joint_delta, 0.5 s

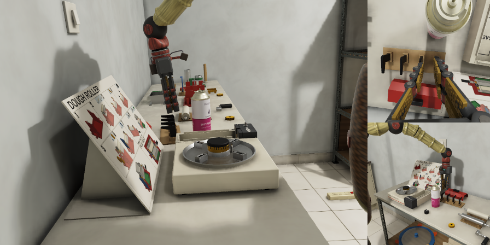R joints 9 58 14 53 -6 59 -42, 776 -138 128, -10 -7 -99, -60 80 0, 22. Torso joints 341. Base. Camera 244 832 371, 43 -86 -27, -90 -43 -7

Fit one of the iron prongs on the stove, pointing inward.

R514544492462518492544500 B500500500
